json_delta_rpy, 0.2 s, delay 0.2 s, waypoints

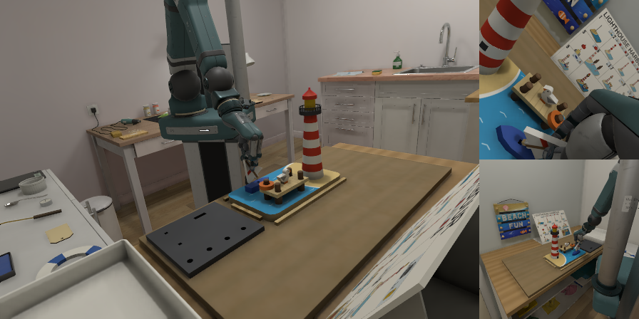R 354 337 968, 12 -7 -99, 53 85 0, 0, tips 15 36 124, 16 56 125, 7 44 67. Base. Camera 1003 603 1239, -86 -39 -34, -37 92 -12

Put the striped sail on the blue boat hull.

{"arm": {"position": {"x": 1.5, "y": 1.7, "z": -6.3}, "rotation": {"roll": 0.7, "pitch": -1.4, "yaw": 0.5}, "thumb": {"thumb_x": 0.7, "thumb_y": 5.3, "thumb_z": -1.6}, "index": {"index_x": 0.3, "index_y": -4.5, "index_z": -1.5}, "middle": {"middle_x": -0.1, "middle_y": -0.1, "middle_z": 0.3}}, "base": {"forward": 0.2, "left": 0.0, "turn_left": 0.0}}
